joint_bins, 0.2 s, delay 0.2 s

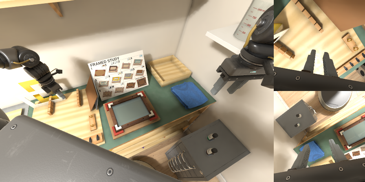R joints 132 24 -114 117 -67 32 157, 450 -170 461, 0 0 -100, -42 91 0, 50. L joints 96 84 -118 92 -67 6 -97, 352 613 183, -2 -11 -99, -25 -96 11, 20. Torso joints 840. Base. Head 20 52. Camera 121 26 769, 58 21 -79, 34 -94 0

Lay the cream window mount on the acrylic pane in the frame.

128 128 128 128 128 128 128 117 131 129 131 93 122 130 64 47 128 128 128 128 128 128
